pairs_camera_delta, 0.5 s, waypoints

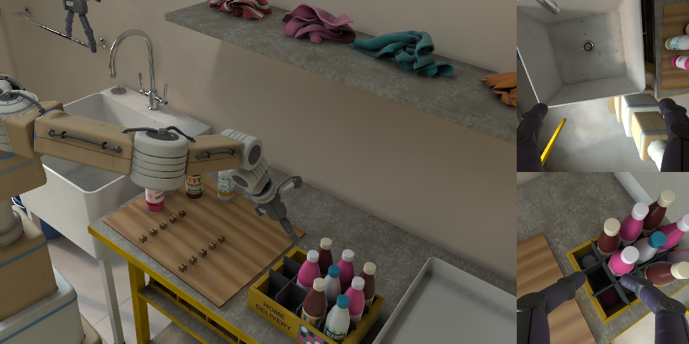R 79 142 1203, 43 63 65, 32 56 -76, 40, tips 0 -28 146, 0 28 147. L -556 -411 1540, -7 81 58, 71 45 -54, 126, tips 0 75 146, 0 -74 147. Base. Camera 1051, 7 -81 -58

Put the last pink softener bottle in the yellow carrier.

R: position x=-124 y=-94 z=+117 rotation rx=+1.6 ry=-13.6 rz=-9.2 thumb thumb_x=+0 thumb_y=+0 thumb_z=+0 index index_x=+0 index_y=+1 index_z=+0 | L: position x=+0 y=+0 z=-1 rotation rx=+0.0 ry=+0.1 rz=-0.1 | base forward=+0 left=+0 turn_left=+0.0
